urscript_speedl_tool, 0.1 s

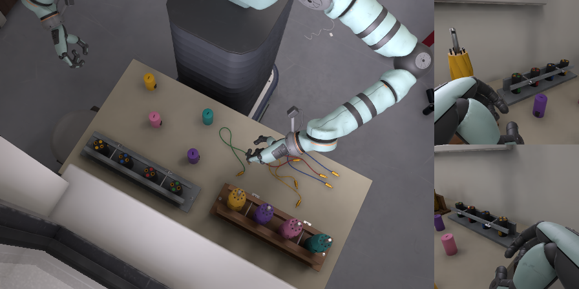R -350 1163 598, 69 71 -16, -24 1 -97, 7, tips 14 25 90, 15 54 91, 5 37 62. L 117 1167 341, -56 71 42, 61 0 79, 7, tips 14 -25 91, 15 -54 91, 5 -37 62. Base. Camera 1312, 2 96 28, 100 -2 0

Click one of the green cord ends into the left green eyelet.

speedl(in_tool([0.001, -0.003, -0.001, 0.00, 0.00, 0.00]), a=5) # right
rq_move(231) # right
set_thumb([0.000, 0.000, 0.000]) # right
set_index([0.000, 0.000, 0.000]) # right
set_middle([0.000, 0.000, 0.000]) # right
speedl(in_tool([-0.038, -0.013, 0.010, 0.41, 0.02, -0.43]), a=5) # left
rq_move(230) # left
set_thumb([0.000, 0.000, 0.000]) # left
set_index([0.000, 0.000, 0.000]) # left
set_middle([0.000, 0.000, 0.000]) # left
set_base([0.000, 0.000, 0.00])
